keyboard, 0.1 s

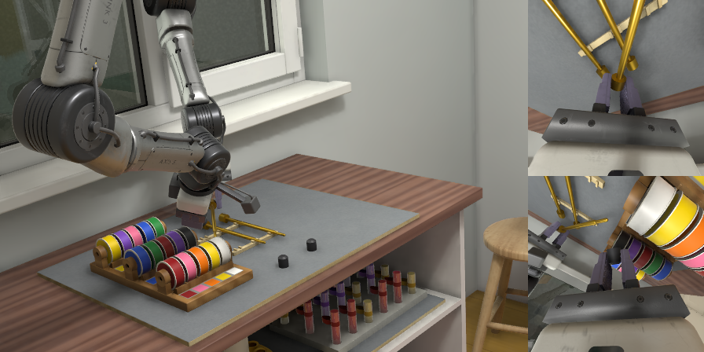R -177 510 1357, -22 82 54, -22 49 -84, 18. L -166 566 1581, 0 100 0, -100 0 -10, 18. Camera 628, -3 31 95, 100 10 0

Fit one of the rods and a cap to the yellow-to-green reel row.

R> a16 r1 s2 i1 q2 l3 x8 L> d4 w5 e3 x9
